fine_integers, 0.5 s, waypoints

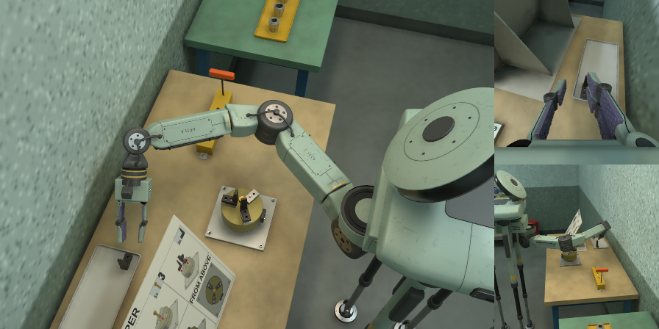R 780 150 117, -16 73 -66, 97 24 3, 36. Base. Camera 349 616 1351, 14 -52 -84, -96 -29 1
77961,15017,11668,-14727,-18991,-6933,3560,0,0,0

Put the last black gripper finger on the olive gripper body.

79888,18482,10066,-15940,-16776,-8269,3559,-13,-10,-1
